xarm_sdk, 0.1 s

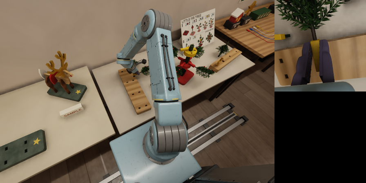R 556 -138 112, -4 -49 -87, -100 9 0, 13. Base. Camera 3 153 808, 49 -25 -83, -46 -89 0
arm.set_servo_cartesian([555.6, -137.8, 112.1, -179.8, -29.7, -95.3])
arm.set_gripper_position(152)
base.move(0.0, 0.0, 0.0)

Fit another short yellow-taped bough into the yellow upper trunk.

arm.set_servo_cartesian([548.9, -159.7, 160.9, -179.9, -29.9, -96.4])
arm.set_gripper_position(0)
base.move(0.0, -0.1, 0.0)
